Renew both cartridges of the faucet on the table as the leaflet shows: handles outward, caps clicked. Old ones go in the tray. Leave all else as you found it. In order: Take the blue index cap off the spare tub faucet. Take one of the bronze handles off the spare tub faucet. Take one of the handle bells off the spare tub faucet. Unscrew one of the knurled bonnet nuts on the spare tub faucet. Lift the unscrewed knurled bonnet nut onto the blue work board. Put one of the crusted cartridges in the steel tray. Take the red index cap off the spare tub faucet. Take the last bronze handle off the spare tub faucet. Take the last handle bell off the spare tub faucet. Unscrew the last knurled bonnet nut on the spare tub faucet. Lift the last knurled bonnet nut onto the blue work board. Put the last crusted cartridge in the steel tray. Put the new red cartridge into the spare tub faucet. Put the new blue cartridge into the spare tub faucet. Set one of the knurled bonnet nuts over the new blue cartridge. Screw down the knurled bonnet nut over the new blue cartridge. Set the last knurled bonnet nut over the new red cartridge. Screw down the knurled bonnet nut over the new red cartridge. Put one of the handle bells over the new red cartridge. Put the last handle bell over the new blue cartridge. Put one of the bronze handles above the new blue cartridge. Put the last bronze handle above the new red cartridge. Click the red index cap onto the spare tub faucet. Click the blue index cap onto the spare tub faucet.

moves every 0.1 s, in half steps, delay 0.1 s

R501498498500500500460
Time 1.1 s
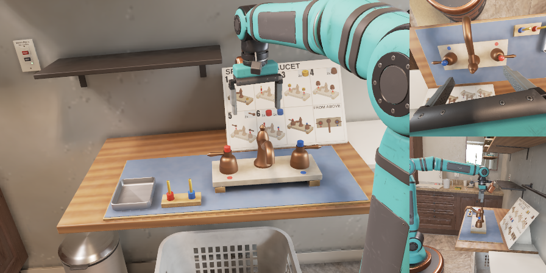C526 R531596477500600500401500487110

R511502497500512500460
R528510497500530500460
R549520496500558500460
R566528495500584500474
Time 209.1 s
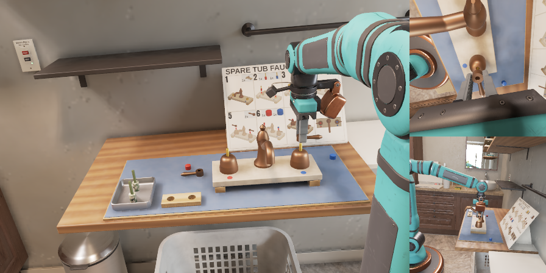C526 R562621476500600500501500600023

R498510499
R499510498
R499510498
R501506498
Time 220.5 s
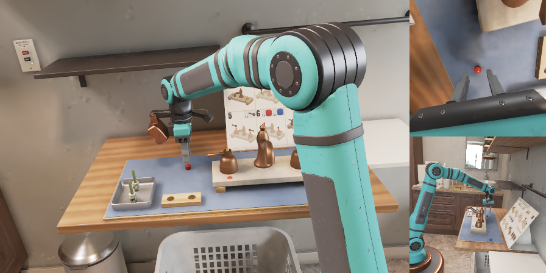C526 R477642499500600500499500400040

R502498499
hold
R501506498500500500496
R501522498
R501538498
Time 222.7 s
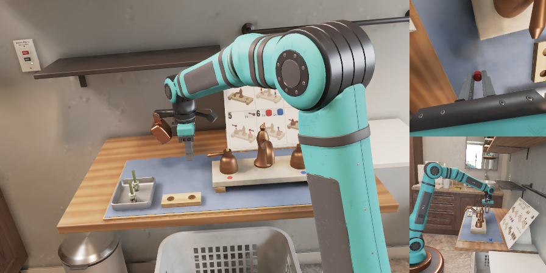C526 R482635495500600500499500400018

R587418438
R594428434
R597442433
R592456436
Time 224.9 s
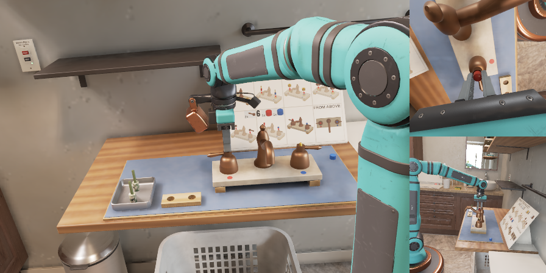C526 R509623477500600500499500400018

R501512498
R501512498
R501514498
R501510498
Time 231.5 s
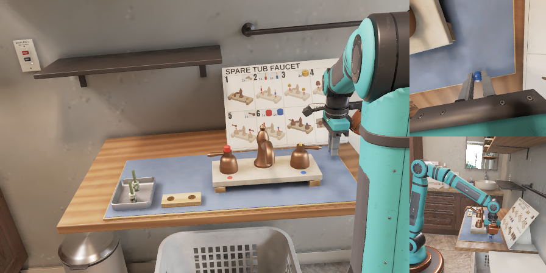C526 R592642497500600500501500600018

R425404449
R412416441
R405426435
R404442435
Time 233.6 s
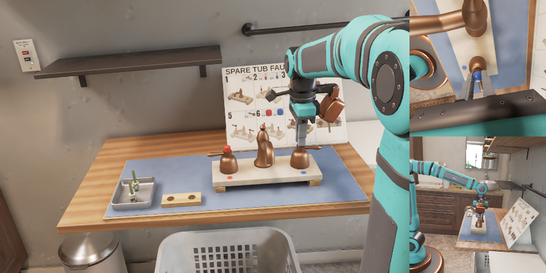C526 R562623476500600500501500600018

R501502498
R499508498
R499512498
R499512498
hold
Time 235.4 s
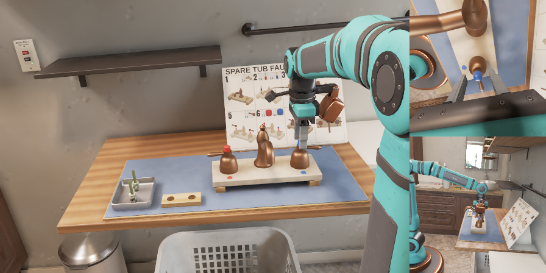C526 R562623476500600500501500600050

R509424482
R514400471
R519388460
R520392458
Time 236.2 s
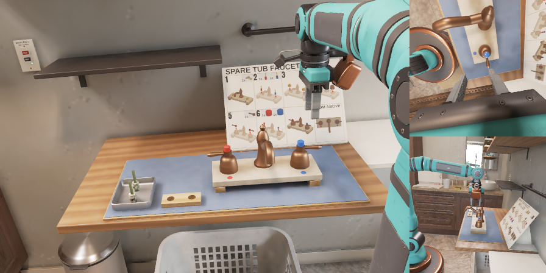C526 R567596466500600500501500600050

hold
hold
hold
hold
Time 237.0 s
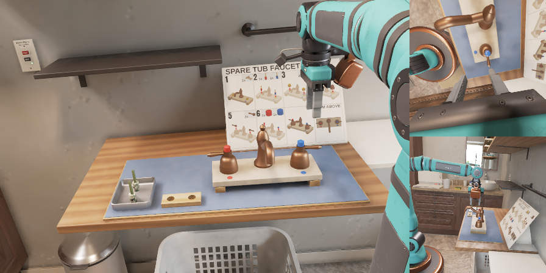C526 R567596466500600500501500600050

done
